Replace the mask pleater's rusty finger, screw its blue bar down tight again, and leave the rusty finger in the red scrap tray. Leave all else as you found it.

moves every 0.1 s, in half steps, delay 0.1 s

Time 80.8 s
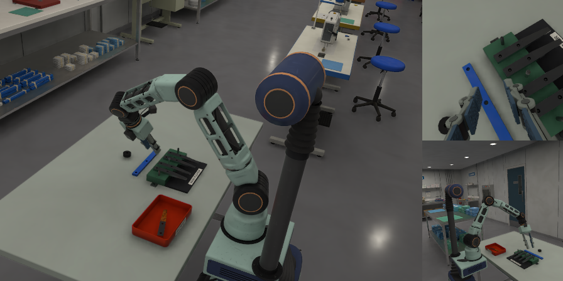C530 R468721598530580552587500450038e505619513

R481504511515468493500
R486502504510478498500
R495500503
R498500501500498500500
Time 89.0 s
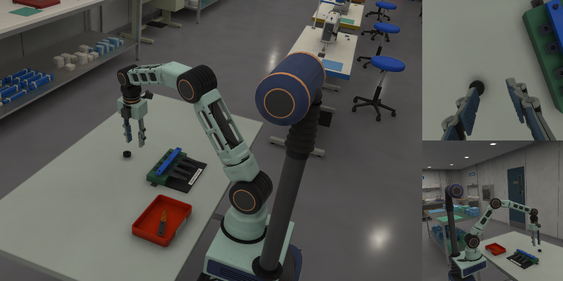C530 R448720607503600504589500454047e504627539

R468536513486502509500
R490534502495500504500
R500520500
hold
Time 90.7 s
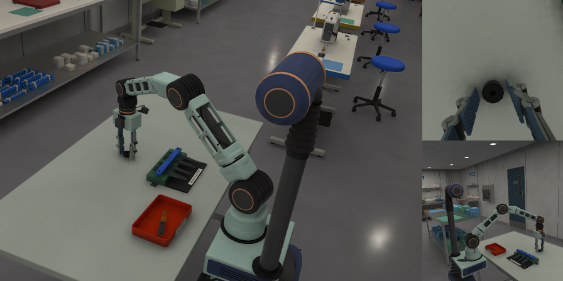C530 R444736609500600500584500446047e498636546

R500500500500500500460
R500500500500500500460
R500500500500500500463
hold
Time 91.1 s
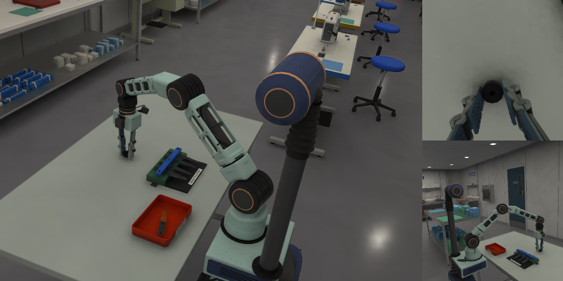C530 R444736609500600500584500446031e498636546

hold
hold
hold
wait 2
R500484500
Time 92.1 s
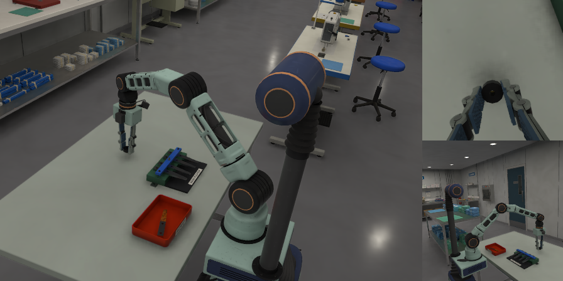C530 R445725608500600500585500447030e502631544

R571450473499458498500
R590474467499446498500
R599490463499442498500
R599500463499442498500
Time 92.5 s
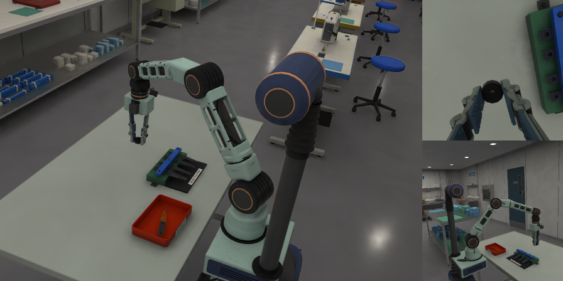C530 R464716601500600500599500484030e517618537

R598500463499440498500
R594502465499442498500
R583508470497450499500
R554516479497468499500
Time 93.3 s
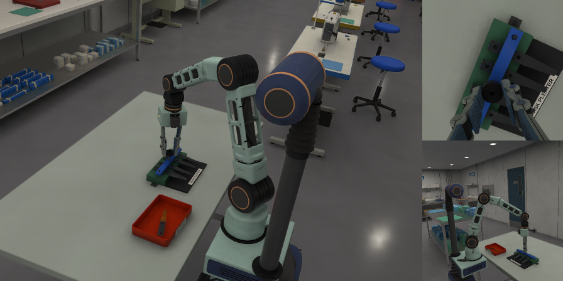C530 R488720592500600500595500532030e533609529

hold
hold
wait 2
R500502500
R502504499
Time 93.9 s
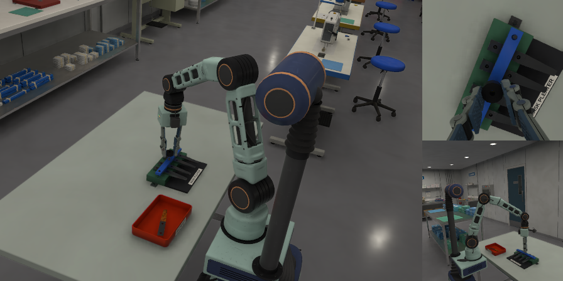C530 R488720592500600500595500532030e532610529

R502508499
R500510500
R500512500
R500512500
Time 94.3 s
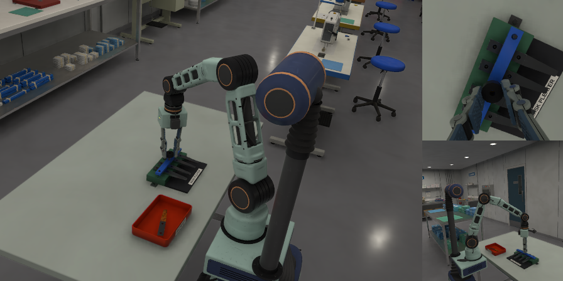C530 R488722592500600500595500532030e532610530

R500510500
R500500500
hold
hold
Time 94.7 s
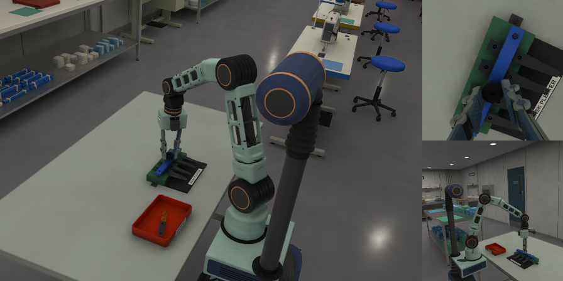C530 R488723592500600500595500532030e532610530

hold
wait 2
R498500501501550502500
R498500501501600502500
R498500501501616502500
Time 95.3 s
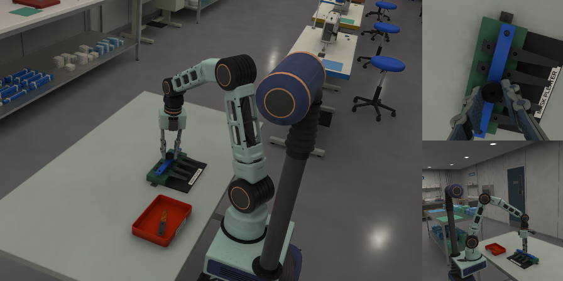C530 R488723592500600500599500485030e531610530

R501500502503616501500
R501500502503618501500
R501500502503620501500
R501500502503616501500
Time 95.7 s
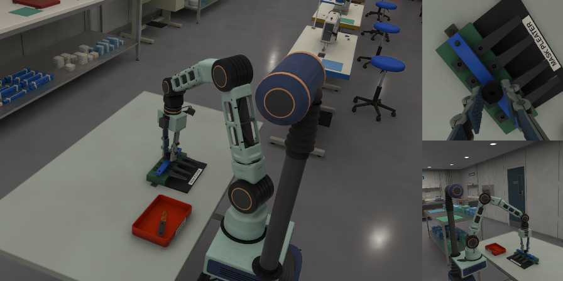C530 R487723592500600499549499413030e528610528

R501500502504618500500
R502500499504616500500
R502500499504616500500
R502500499504618500500
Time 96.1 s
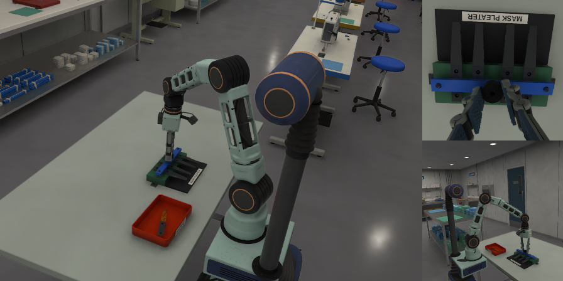C530 R487723593499600499463499407030e526611527

R502500499504618498500e479504483
R501500497504616498500
R501500497504618498500
R501500497504616498500
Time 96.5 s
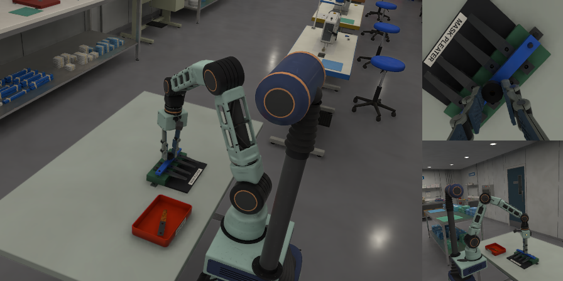C530 R488723593499600499404499471030e522612524

R501500497502618499500
R499500498501616497500
R498500496501616497500
R498500496501616497500e464512479
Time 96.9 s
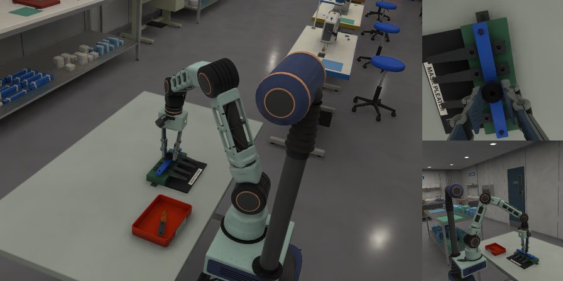C530 R488723593499600500412499547030e518613521

R498500496501618497500
R498500496502618499500
R497500499500616500500
R497502499500618500500
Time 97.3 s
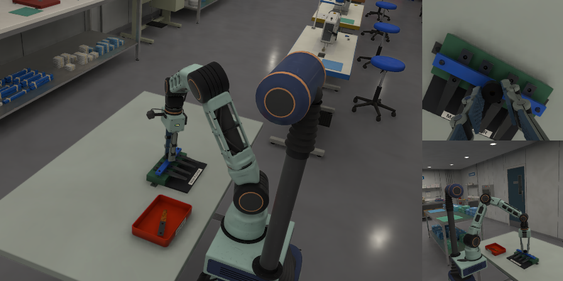C530 R488723593499600500493500600030e511616516

R497502499500618500500
R497502499500616500500
R497502499499610498510
R497500499500568500500
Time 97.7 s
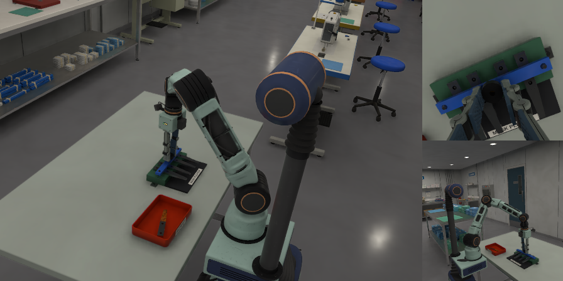C530 R488723593500600500563500578031e501621512

hold
hold
hold
hold
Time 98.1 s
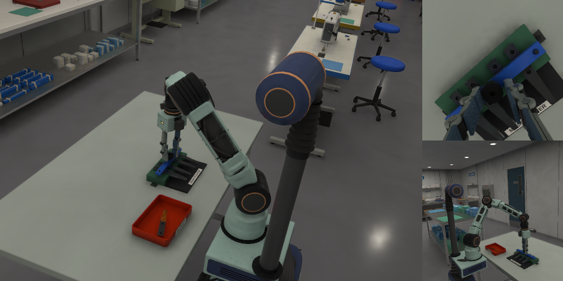C530 R488724593500600500571500570039e500622511

R498498501500450500500
R498498501497400499500
R501500502497384499500e539476522
R500500500498384501500
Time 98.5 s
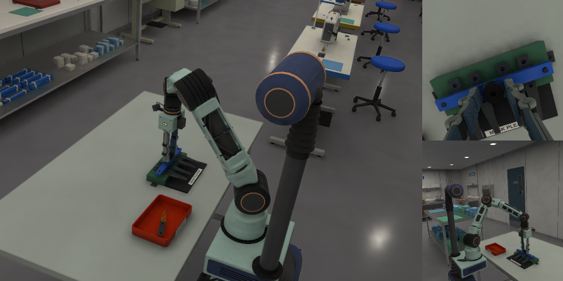C530 R487723593501600500519500598040e506618514

R499500498498384501500
R500500500498382501500
R500500500500382500500
R502500499500386500500
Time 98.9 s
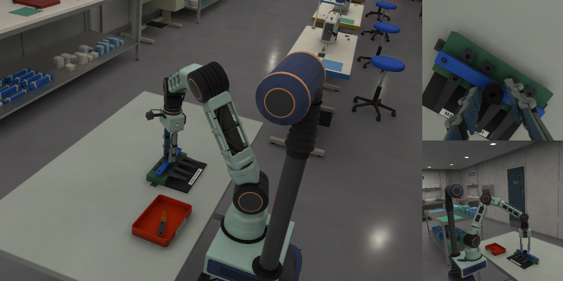C530 R487723592500600500436500577040e515614519

R500500500498384501500
R501500502497382499500
R501500502500382500500
R500498500500384500500
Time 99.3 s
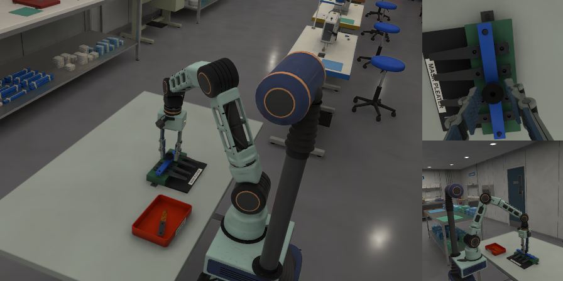C530 R488723593500600500401500488040e521612523

R500500500500384500500e512498508
R500500500499382498500
R499500498499384498500
R500498500498386501500
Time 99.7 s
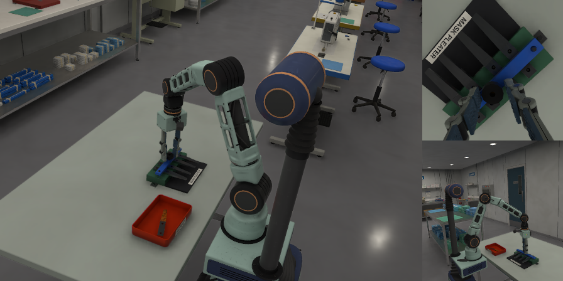C530 R488723592500600500439501421040e524611525

R500500500498386501500
R500500500499382498500
R500500500499382498500
R500500500500382500500
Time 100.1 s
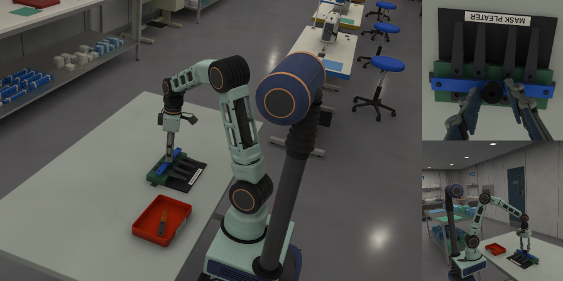C530 R488723593500600500533500406040e527611527

R500500500500384500500
R500500500500384500500
R500500500498384501500
R500500500499382498500
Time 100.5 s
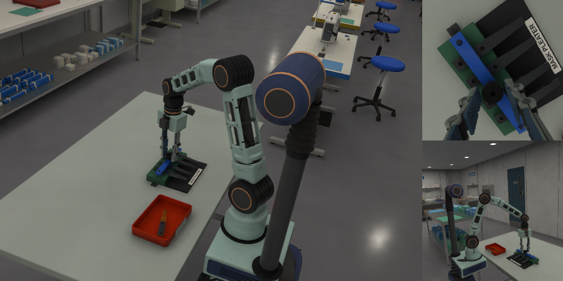C530 R488723592500600500590500456040e530610529

R500500500500382500500
R500500500500392500460
R501500502500430500500
R498500501500470500500
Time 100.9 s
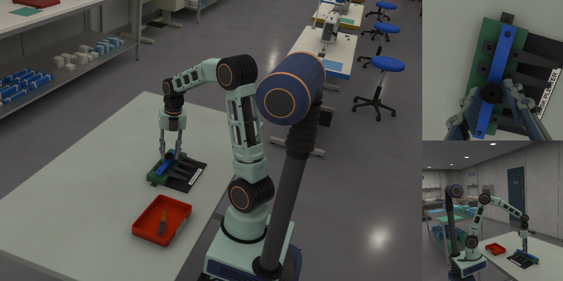C530 R488723593500600500596500529031e532610531

R500500500500492500500
hold
hold
R500500500500550500500
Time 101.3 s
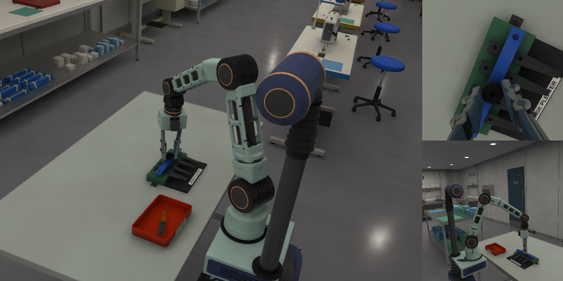C530 R488723593500600500596500527030e533610531

R500500500500600500500
R500500500500616500500e483502488
R500500500500618500500
R500500500501616502500
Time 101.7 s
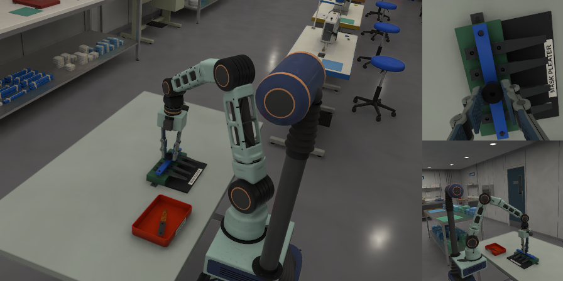C530 R488723593500600500583500443030e529610529

R500500500501618502500
R500500500503618501500
R500500500503618501500
R500500500503620501500
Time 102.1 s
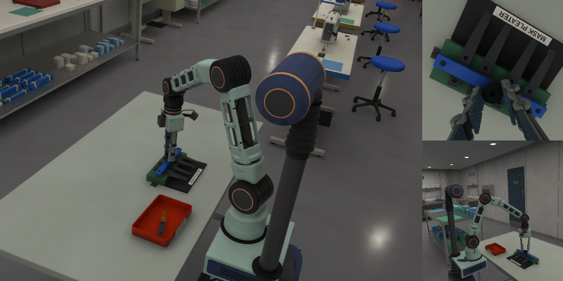C530 R488723593500600499507499400030e527611527

R500500500502616499500
R500500500502618499500
R500500500504618498500
R500500500504618498500
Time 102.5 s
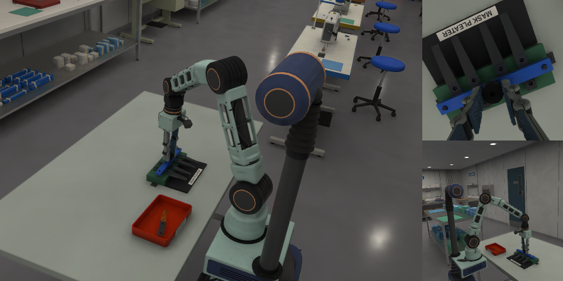C530 R488723593500600499435499424030e524611526

R499500498504620498500e476504482
R499500498504618498500
R499500498503616497500
R499500498503618497500
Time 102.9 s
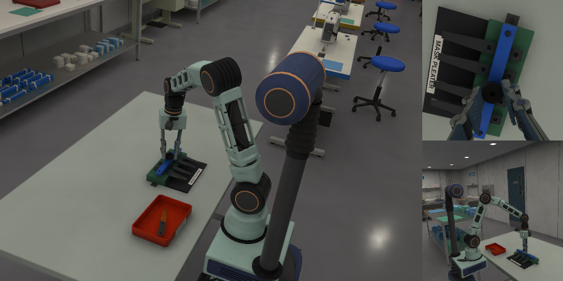C530 R488723593499600499400499504030e520612523

R499500498501618497500
R499500498501616497500
R499500498501616497500
R499500498501618497500e459518477
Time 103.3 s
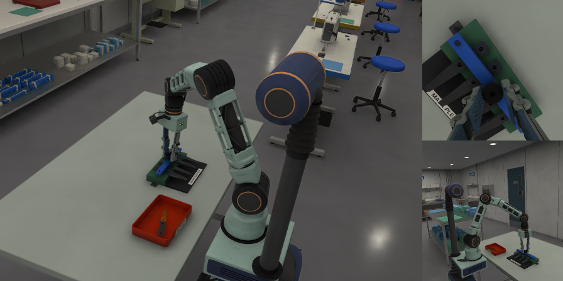C530 R488724593499600500441499581030e515614519

R499500498501616497500
R499502498501618497500
R499502498499620498500
R499502498499620498500
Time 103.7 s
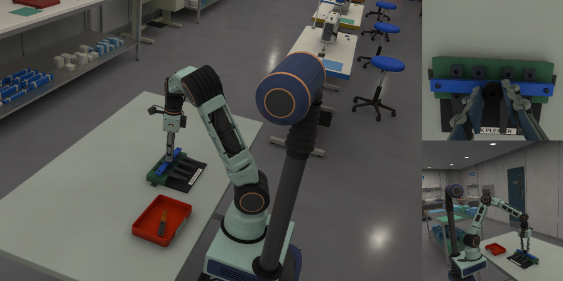C530 R488724593499600500526500597030e506618514

R499500498499610498510
R499500498499566498500
R500500500499522498500
hold
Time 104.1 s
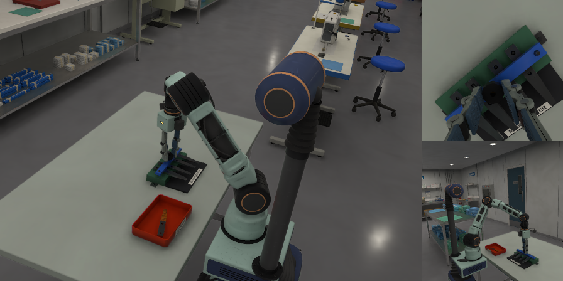C530 R487724593500600500571500570038e500622511

hold
hold
R500500500500450500500
R499500498498400501500
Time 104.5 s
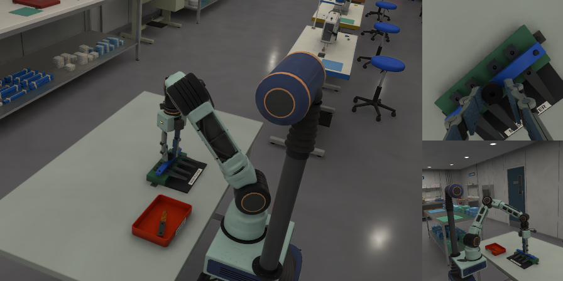C530 R487724593500600500560500580040e501621512

R502498499498384501500
R500498500500384500500
R500500500500384500500
R500500500498382501500
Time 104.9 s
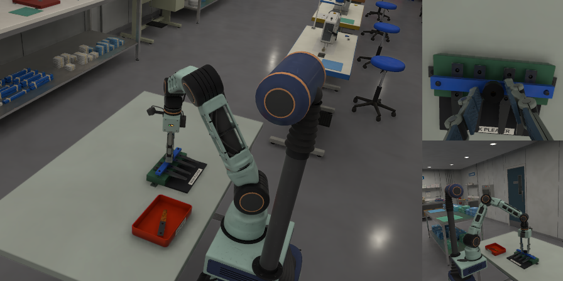C530 R488724592500600500476500597040e511615517

R500500500497384499500
R498500501500384500500e522490514
R500500500500384500500
R502500499500384500500
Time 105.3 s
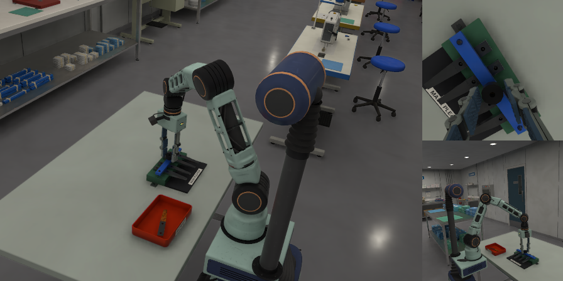C530 R488724592500600500405500532040e517613521

R501500502497382499500
R500498500497382499500
R500500500500382500500
R500500500500384500500
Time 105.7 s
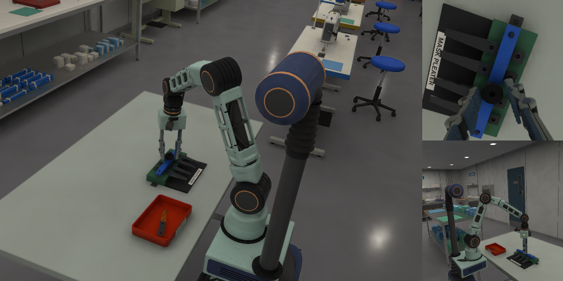C530 R488724592500600500410500456040e522611524

R500500500499384498500
R500500500497384499500
R500500500498382501500
R500500500500384500500
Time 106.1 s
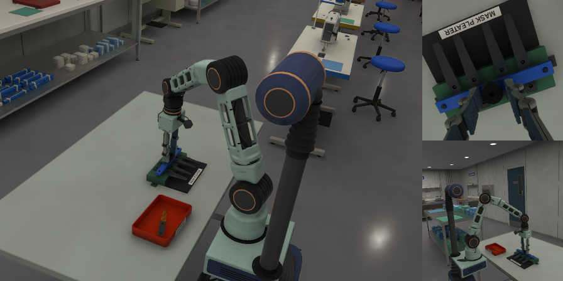C530 R488724593500600500489500401040e526611527

R500500500500384500500
R500500500500382500500
R500500500500384500500
R500500500499384498500e504500505
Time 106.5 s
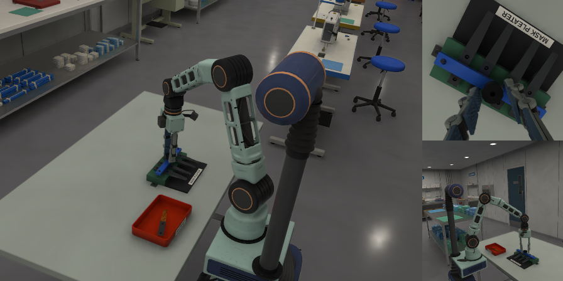C530 R488724592500600501562501422040e529610529

R500500500499384498500
R500500500500382500500
R501500502500382500500
R500500500497392499460
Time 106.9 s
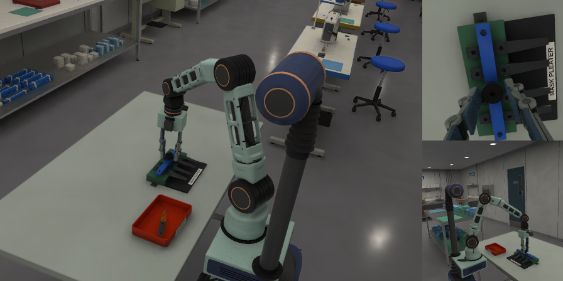C530 R488724593500600501600500500040e531610530

R500500500499430498500
R500500500500470500500
hold
hold
